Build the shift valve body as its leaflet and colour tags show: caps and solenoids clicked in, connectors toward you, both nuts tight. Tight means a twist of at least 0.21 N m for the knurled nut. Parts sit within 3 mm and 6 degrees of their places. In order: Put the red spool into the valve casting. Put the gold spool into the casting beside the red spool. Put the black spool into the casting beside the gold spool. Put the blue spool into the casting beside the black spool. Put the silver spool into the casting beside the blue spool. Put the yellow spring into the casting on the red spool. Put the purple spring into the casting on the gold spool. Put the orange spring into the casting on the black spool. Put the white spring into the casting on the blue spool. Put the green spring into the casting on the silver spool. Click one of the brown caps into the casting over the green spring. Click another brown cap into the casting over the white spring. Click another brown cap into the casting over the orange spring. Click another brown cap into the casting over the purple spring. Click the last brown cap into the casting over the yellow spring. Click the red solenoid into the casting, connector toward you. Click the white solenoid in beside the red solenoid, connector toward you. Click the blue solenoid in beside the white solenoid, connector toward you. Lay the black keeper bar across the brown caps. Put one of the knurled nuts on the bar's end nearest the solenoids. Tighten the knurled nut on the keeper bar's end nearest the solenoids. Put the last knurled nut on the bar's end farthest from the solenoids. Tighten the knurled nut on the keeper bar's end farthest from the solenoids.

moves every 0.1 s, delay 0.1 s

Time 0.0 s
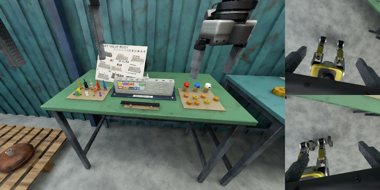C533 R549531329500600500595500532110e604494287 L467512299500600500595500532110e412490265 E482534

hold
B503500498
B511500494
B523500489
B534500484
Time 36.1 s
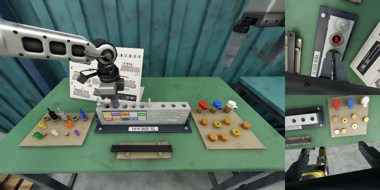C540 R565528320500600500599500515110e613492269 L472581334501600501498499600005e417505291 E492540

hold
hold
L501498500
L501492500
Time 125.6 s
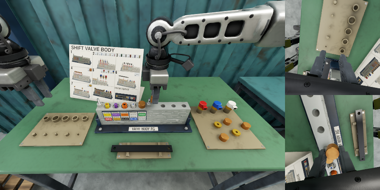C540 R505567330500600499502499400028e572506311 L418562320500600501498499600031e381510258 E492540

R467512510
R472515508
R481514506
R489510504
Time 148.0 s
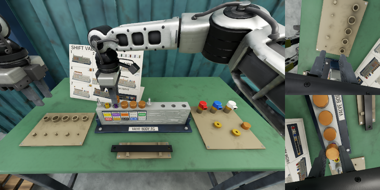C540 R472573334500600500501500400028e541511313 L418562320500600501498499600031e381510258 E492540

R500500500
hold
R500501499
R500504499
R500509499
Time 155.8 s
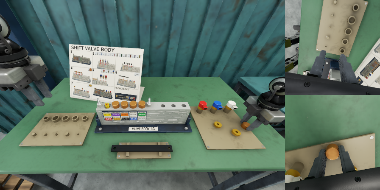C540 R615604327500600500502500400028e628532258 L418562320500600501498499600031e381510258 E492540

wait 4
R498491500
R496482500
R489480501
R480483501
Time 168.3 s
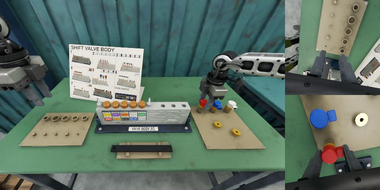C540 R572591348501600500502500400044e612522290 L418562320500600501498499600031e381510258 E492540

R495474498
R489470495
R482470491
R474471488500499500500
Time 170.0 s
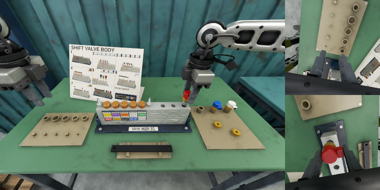C540 R543570334500600500502500400044e604511295 L418562320500600501498499600031e380510258 E492540

R499507501
R500509500
R500512500
R500513500
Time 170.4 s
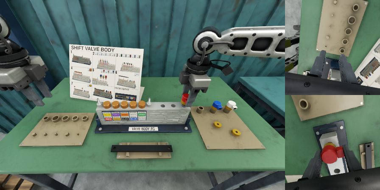C540 R542574334501600500501500400044e603512296 L418562320500600501498499600031e380510258 E492540

R500511500
R500510500
R500508500
R500507500
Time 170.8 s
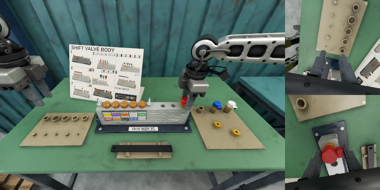C540 R542578334501600500501500400044e603514297 L418562320500600501498499600031e380510258 E492540

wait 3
R500503500
R500499500
R500498500
hold
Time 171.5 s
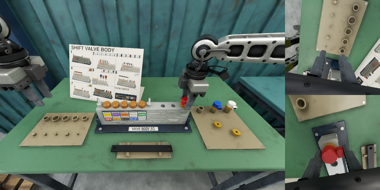C540 R543578334501600500501500400044e603514296 L418562320500600501498499600031e380510258 E492540

hold
R500498500500500500514
R500498500500500500513
hold
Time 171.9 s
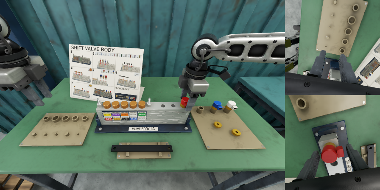C540 R543577334501600500501500400058e603514296 L418562320500600501498499600031e381510258 E492540

hold
R500496500
R500490500
R500484500
R500481500
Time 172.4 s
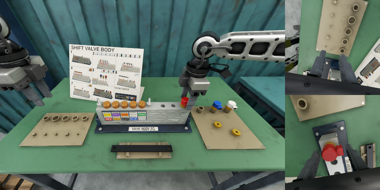C540 R543575334501600500501500400057e603513296 L418562320500600501498499600031e381510258 E492540

R504483501
R510489503
R518497504500500500506e509499491
R526504505
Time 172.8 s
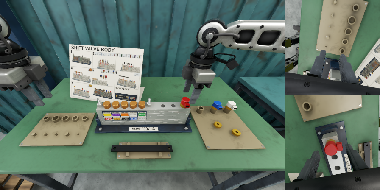C540 R545568335500600500501500400059e606511293 L418562320500600501498499600031e381510258 E492540

R534508507
R542512509
R547514511
R549515511500501500500
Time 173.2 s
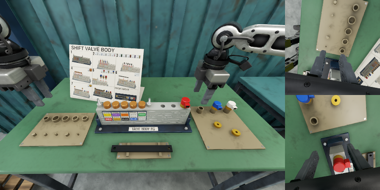C540 R559571337500600500501500400063e611515288 L418562320500600501498499600031e381510258 E492540

R550515511
R550515511
R550515511e509508487
R550514512e506506491
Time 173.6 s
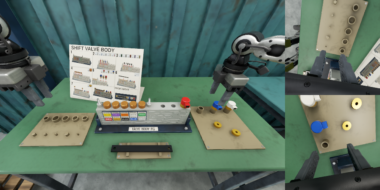C540 R583579343500600500501500400063e619522280 L418562320500600501498499600031e380510258 E492540

R547513511e504505494
R542512509e503504495
R533510507
R523507506
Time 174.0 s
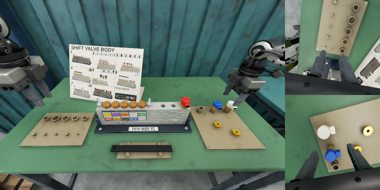C540 R600584347500600500501500400063e620523278 L418562320500600501498499600031e380510258 E492540

R514504504
hold
hold
hold
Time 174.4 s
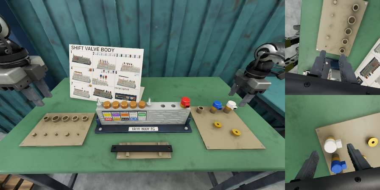C540 R607586349500600500501500400063e620524278 L418562320500600501498499600031e380510258 E492540

hold
R500507499
R501515499500499500500
R501518500
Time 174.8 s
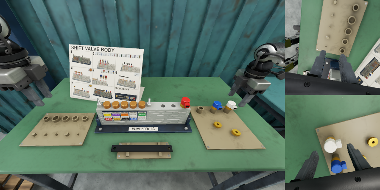C540 R607588349500600500501500400063e620525278 L418562320500600501498499600031e381510258 E492540

R500517500
R499516500
R500514500
R500508500
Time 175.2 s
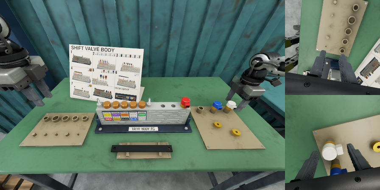C540 R607594349500600500501500400063e620526279 L418562320500600501498499600031e381510258 E492540

hold
hold
R500500500500499500460
R501500500500499500460
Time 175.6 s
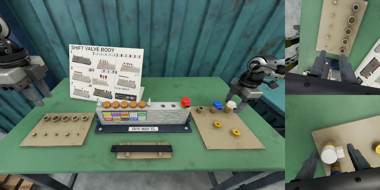C540 R607596349500600500501500400063e619526279 L418562320500600501498499600031e381510258 E492540

R500500500500500500460
R500500500500500500490
R500500500500500500490
R500500500500500500490
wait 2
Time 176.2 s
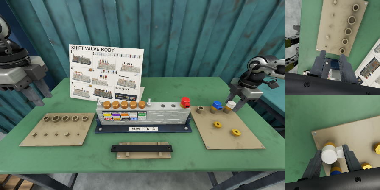C540 R607596349500600500502500400044e619526279 L418562320500600501498499600031e381510258 E492540

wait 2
R500493500
R500486500
R500481500
R500478500
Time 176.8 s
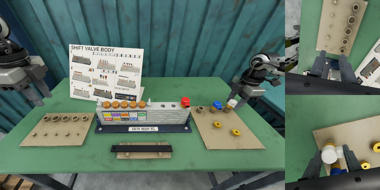C540 R607593348500600500502500400044e620526279 L418562320500600501498499600031e380510258 E492540

R498476500
R496475499
R489476498
R481478497
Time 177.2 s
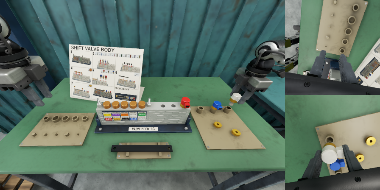C540 R606583348500600500502500400044e620524278 L418562320500600501498499600031e380510258 E492540

R470480495e498491501
R462480493e497490503
R456481491e495490506
R453481491500500501500
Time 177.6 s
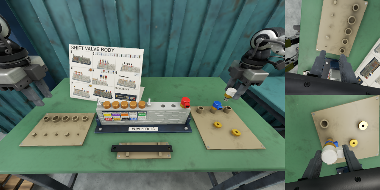C540 R592574346501600500502500400044e619521278 L418562320500600501498499600031e380510258 E492540

R452481491
R451480491
R451481491
R451482491e483483517
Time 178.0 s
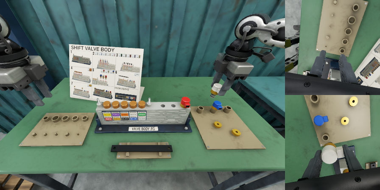C540 R571566341500600500502500400044e615516283 L418562320500600501498499600031e380510258 E492540

R451485491
R450488490
R450492491
R453495491
